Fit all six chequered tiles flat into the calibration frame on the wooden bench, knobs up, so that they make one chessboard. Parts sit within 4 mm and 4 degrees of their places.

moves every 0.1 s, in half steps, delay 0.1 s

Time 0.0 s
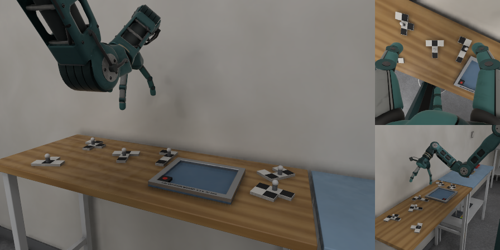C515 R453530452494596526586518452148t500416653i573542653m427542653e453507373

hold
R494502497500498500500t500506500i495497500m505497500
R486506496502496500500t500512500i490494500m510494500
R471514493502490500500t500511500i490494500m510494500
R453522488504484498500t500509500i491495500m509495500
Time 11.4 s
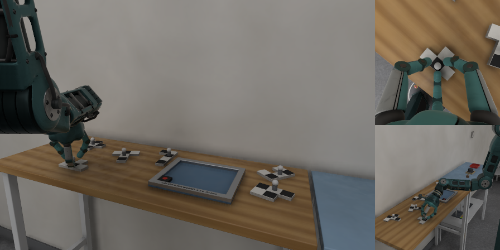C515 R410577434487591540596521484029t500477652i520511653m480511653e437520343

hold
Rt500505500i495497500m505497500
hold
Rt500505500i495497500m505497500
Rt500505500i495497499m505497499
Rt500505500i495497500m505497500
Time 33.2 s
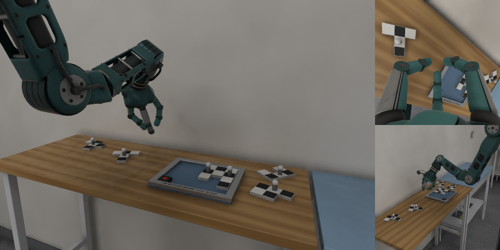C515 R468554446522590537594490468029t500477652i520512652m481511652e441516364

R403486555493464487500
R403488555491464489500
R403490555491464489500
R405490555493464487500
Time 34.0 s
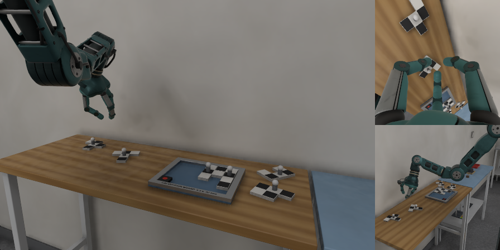C515 R426549470520591537593470523029t500477652i520512652m481511652e428505388

R427494542495472489500
R440494533497476492500
R455494527496482496500
R470496519498488498500
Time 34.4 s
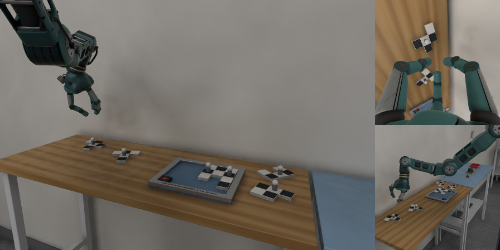C515 R410548480519591538583464543029t500477652i520512652m481511652e420494400

R483498510500494498500
R494500503
hold
R500500500
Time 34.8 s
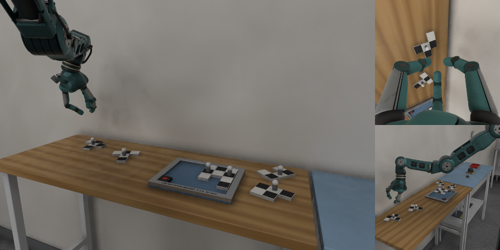C515 R406547483519591538579463548029t500477652i520512652m481511652e417489404

hold
hold
R500510500e500508500
R500524500e500524500
R500540500e500538500
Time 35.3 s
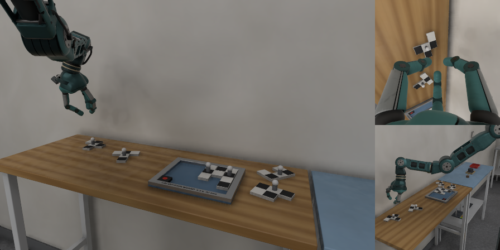C515 R405549483519591538580463548029t500477652i520512652m481511652e417490404

R500550500e500542500
R500548500e500540500
R500540500e500538500
R500538500e500538500
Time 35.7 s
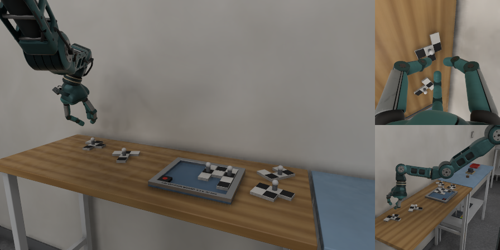C515 R405559483519591538580463548029t500477652i520512652m481511652e417498404

R500538500e500538500
R500538500e500538500
R500534500e500538500
R500526500e500538500
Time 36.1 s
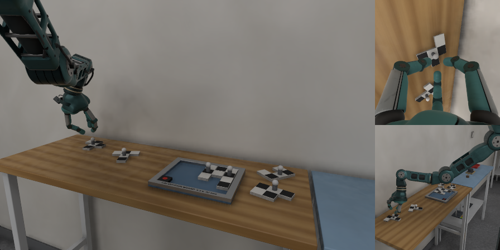C515 R405567483519591538580463548029t500477652i520512652m481511652e417506404

Re500524500
hold
hold
hold
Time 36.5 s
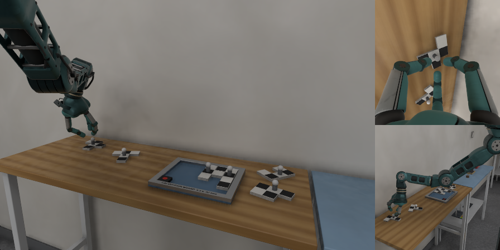C515 R405569483519591538580463548029t500477652i520512652m481511652e417512404

hold
R502510504
R503520508
R507530513
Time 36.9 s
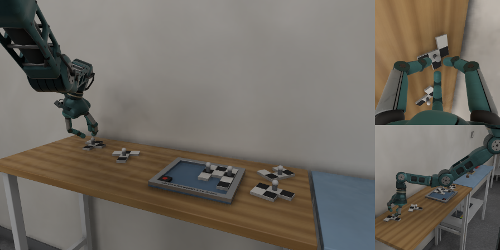C515 R406571483519591538580463548029t500477652i520512652m481511652e417511404

R506534515
R505528513
R503518508
hold
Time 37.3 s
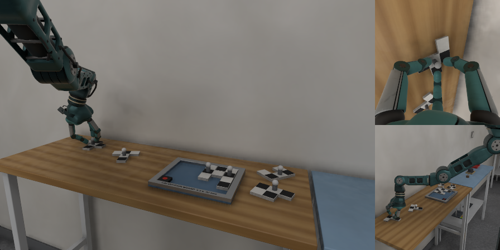C515 R407577486519591538580463548029t500477652i520512652m481511652e418506408

hold
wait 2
Rt500502500i498499500m502499500
Rt500504500i496498500m504498500
hold
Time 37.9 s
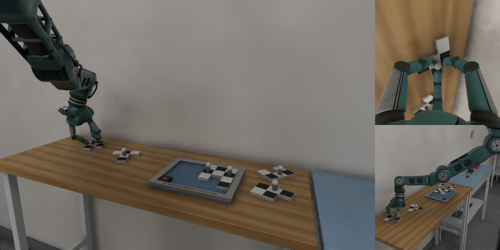C515 R407578486519591538580463548028t500478652i519511652m481511652e418505408

Rt500504500i496498500m504498500
Rt500504500i496498500m504498500
Rt500504500i496498500m504498500
Rt500504500i496498500m504498500
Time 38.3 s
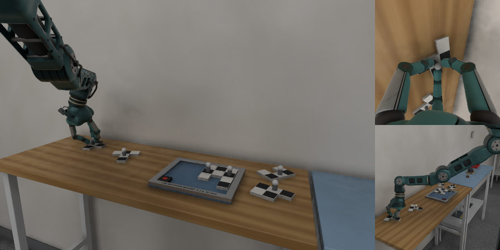C515 R407578486519591538580463548017t500483652i515509652m486508652e418505408

Rt500504500i496498500m504498500
Rt500504500i501500500m500500499
Rt500502499i496498498m504498498
Rt500508496i487493493m513493493
Rt500513492i479488487m520488487
Rt500515491i478488486m521488486
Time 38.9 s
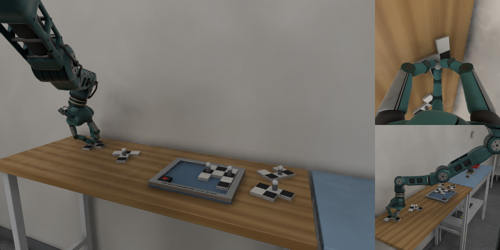C515 R407578486519591538580463548011t500487652i512507652m489507652e418505408

R500494500
R500488500
R500482500
R500478500
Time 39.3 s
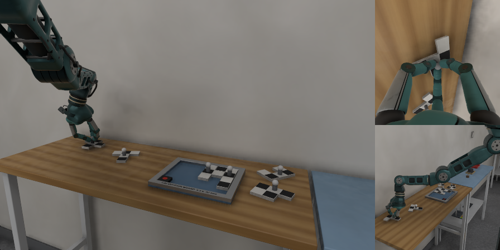C515 R407576486519591538580463548009t500488651i512507652m489506652e418506408

R500480500
R500488500
hold
hold
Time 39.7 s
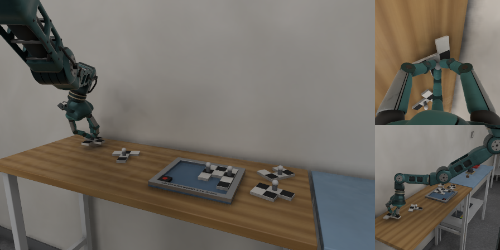C515 R407573486519591538580463548009t500488651i512507652m489506652e418507407

R500498500
hold
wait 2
R500492500e500490502
R500476500e500474502
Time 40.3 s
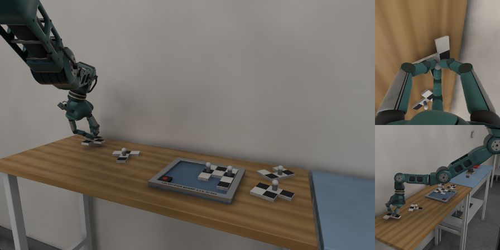C515 R407573486519591538580463548009t500488651i512507652m489506652e418507407

R500460500e500460502
R500448500e500456500
R500444500e500458500
R500450500e500460500
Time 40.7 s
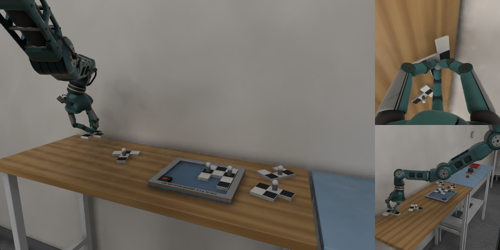C515 R407565486519591538580463548009t500488651i512507652m489506652e418500407

R500458500e500460500
R500462500e500458500
R500462498e500458500
R500468498e500454502
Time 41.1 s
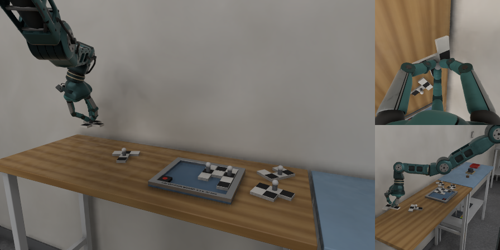C515 R407555486519591538580463548009t500488651i512507652m489506652e418491407

R500482500e500468502
hold
hold
hold
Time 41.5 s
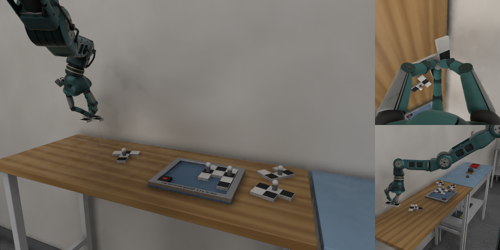C515 R407551486519591538580463548009t500488651i512507652m489506652e418484408

hold
R512500499500496500500
R528502499500490500500
R550504500500484500500
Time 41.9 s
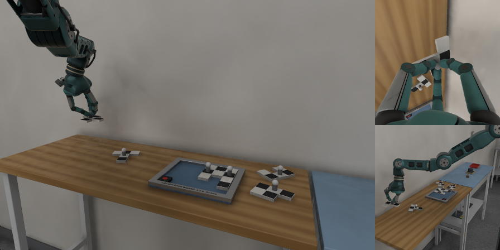C515 R408551486518591538579463549009t500488651i512507652m489506652e418484408

R568506500500480500500
R587508496500474500500
R602510492500468500500t500514493i479489486m521489487
R606510486500466500500i478489486m521489487
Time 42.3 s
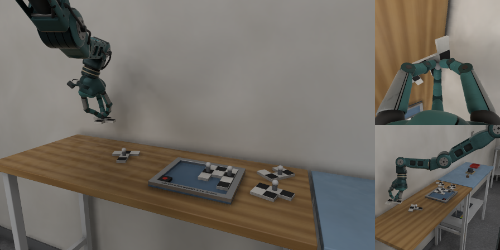C515 R421552486512591541571463560009t500488651i512507652m489506652e427485408

R607508482498466498500i478489486m521490487
R605508476498466498500t500514492i479489486m521490487
R604508470500466500500i479489486m521490487
R601510459500466500500i479489486m521490487
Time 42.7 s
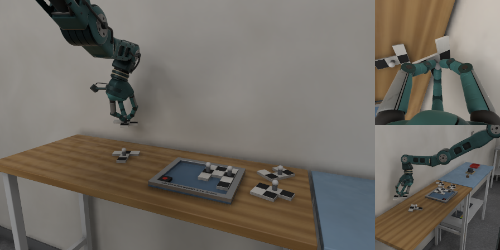C515 R444554482502591542553463577009t500488651i512507652m489506652e440483408

R598510455500466500500i479489486m521490487
R593510446500466500500i478489486m521490487
R589508442500466498500i478489486m521490487
R584510433500466498500i478489486m521490487
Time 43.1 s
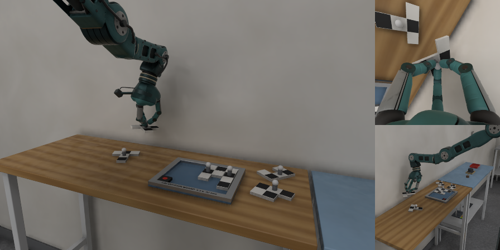C515 R465557472490590541532463587009t500488651i512507652m489506652e453483404

R579510429500466498500i478489486m521490487
R573512424498464500500i478489486m521490487
R568510419498464500500i478489486m521490487
R561510412500466498500i478489486m521490487
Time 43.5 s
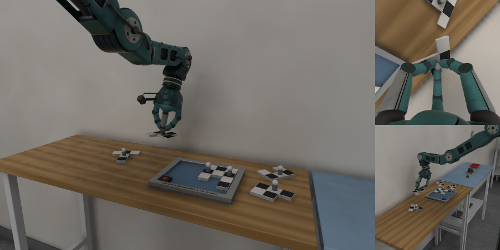C515 R482559456480591537508463593009t500488651i512507652m489506652e462487396

R553512410500466498500i478489486m521490487
R547516409500466500500i478489486m521490487
R541518408500466500500i478489486m521490487
R530522417498468500500i478489486m521490487
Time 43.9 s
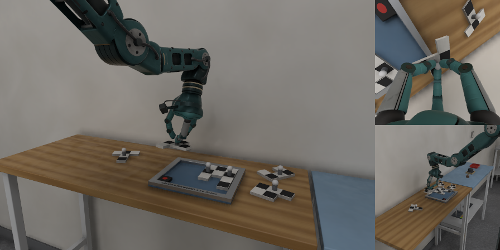C515 R494562437472591532484463592009t500488651i512507652m489506652e466495385

R522526430498474500500i478489486m521490487
R514530449500482498500i478489486m521490487
R506530468500488498500i478489486m521490487
R502524486i478489485m521490487
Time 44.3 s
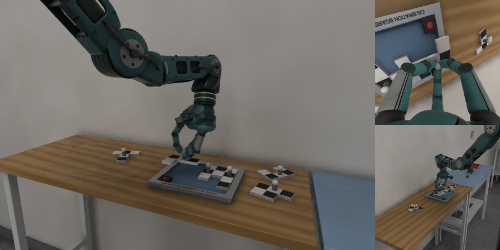C515 R499567421466591525467463587009t500488651i512507652m489506652e466501376

R500516496i478489485m521490487
R500508500i478489486m521490487
R502502500500500500500i478489486m521490487
R500500500i478489486m521490487
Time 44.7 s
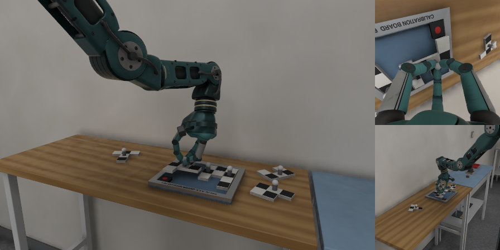C515 R500571419466591524465464586009t500488651i512507652m489506652e466501375

Ri478489486m521490487
Ri478490486m521490487
Ri478490486m521490487
Ri478490486m521490487
Ri478490486m521490487
Ri478490486m521490487
Ri478490486m521490487
Ri478490486m521490487
R500500502502500500500i478490486m521490487
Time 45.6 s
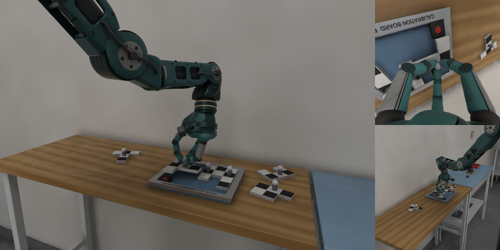C515 R500571419466591524465464586009t500488651i512507652m489506652e466501376

R500502502504500500500i478490486m521490487
R500504500506500501500i478490486m521490487
R500506500i478490486m521490487
R502508500502500498500i478490486m521490487
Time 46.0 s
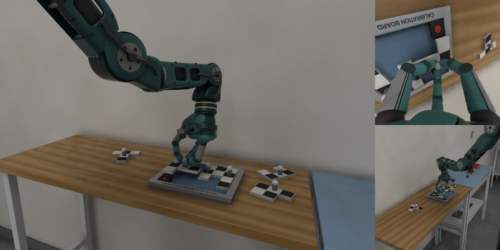C515 R499572420465590527465461585009t500488651i512507652m489506652e466502375

R502508502i478490486m521490487
R500510500i478490486m521490487
R500512500i478490486m521490487
R500510500i478490486m521490487
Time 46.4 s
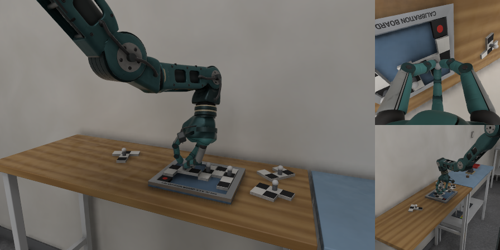C515 R500574420466590527464461585009t500488651i512507652m489506652e466502375

R500508500i478490486m521490487
Ri478490486m521490487
R500504500i478490486m521490487
Ri478490486m521490487
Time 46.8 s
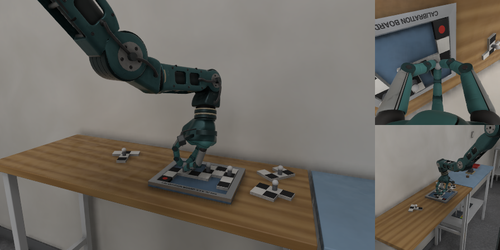C515 R500576420466590527464461585009t500488651i512507652m489506652e466502375

Ri478490485m521490487
Ri478490485m521490487
Ri478490485m521490487
Rt500511495i483492490m516493491
Rt500504498i494497497m506497497
Rt500499500i501500500m499500500
Rt500499500
Rt500498500i501501500m499501500
Rt500498500i501501500m498501500
Rt500494500i505503500m494503500
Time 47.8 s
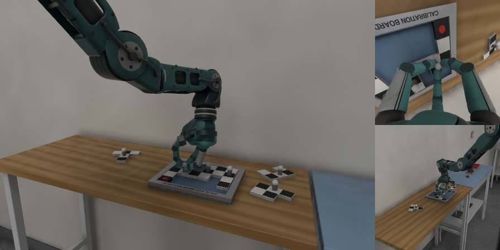C515 R500576420466590527464461585014t500485652i514508652m487508652e466502375

Rt500493501i506504500m493504500
Ri505503500m495503500
hold
R500498500t500498500
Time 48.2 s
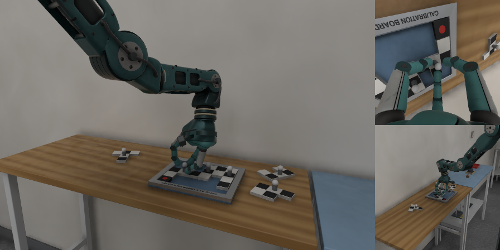C515 R500576420466590527464461585028t500479652i519511652m481511652e466502375

R502488498
R502476496502498500500
R492462503502494500500
R474454517502490500500
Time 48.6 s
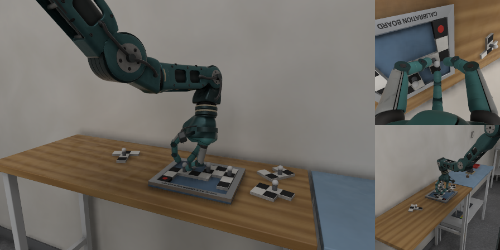C515 R500573419466590528464460584029t500477652i520512652m481511652e466502374

R450458534500486498500
R430466550502482498500
R417478559502478498500
R410488562502478498500
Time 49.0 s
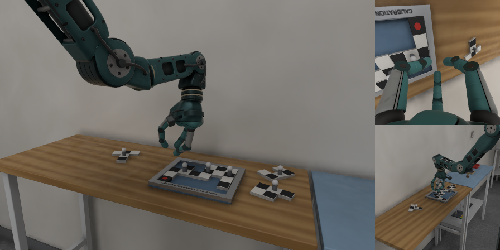C515 R488564428464590525454460579029t500477652i520512652m481511652e460505376

R410496564502478498500
R412500564504478498500
R412504562504478498500
R414510560504480498500
